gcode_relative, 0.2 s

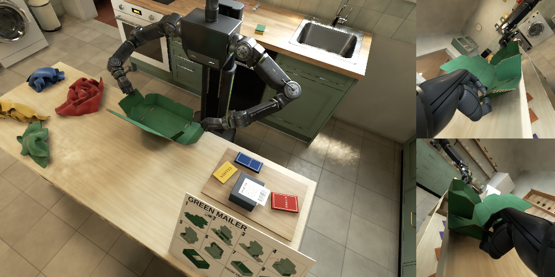R 423 -287 877, 22 44 -87, 41 77 49, 0, tips 14 35 89, 18 48 90, 5 38 52, -9 35 47, -18 35 43. L 430 179 878, 21 -45 -87, -37 79 -49, 0, tips 13 -33 90, 16 -46 89, 5 -38 52, -9 -36 47, -18 -35 43. Base. Camera 1068 487 1769, -54 -24 -81, -46 88 5

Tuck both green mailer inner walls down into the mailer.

T1 G91 G1 X17.4 Y7.2 Z7.8 A-3.5 B1.9 C0.8 S0.0
T1 M100 (thumb) 1.5 0.5 -0.3
T2 G91 G1 X14.9 Y-7.6 Z8.3 A3.7 B1.7 C-0.7 S0.0
